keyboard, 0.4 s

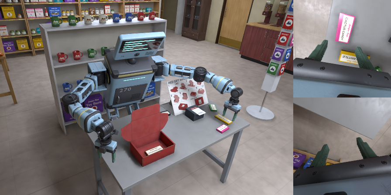R -192 891 866, 0 100 0, 94 0 -33, 74. L 668 904 1337, -8 100 -6, -60 0 80, 74. Base. Camera 1014, 2 49 87, 100 -4 0

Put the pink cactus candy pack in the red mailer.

L> a4 f11 s2
